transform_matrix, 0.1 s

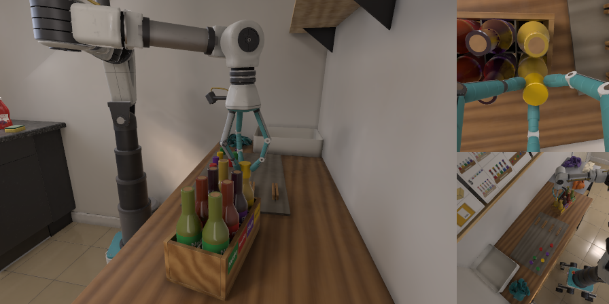R 431 -626 202, 4 2 -100, 86 50 5, 28, tips 0 -17 198, 19 11 199, -19 12 199. Base. Camera 301 -1200 427, 15 94 -30, 99 -15 1
matrix: -0.504 0.863 0.043 0.431 0.864 0.504 0.021 -0.626 -0.004 0.048 -0.999 0.202; gripper: 0.028; thumb: 0.000 -0.017 0.198; index: 0.019 0.011 0.199; middle: -0.019 0.012 0.199
base: 0.000 0.000 0.000

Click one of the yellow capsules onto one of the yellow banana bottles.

matrix: -0.504 0.863 0.043 0.430 0.864 0.504 0.020 -0.626 -0.004 0.047 -0.999 0.203; gripper: 0.030; thumb: 0.000 -0.018 0.198; index: 0.019 0.012 0.199; middle: -0.019 0.013 0.199
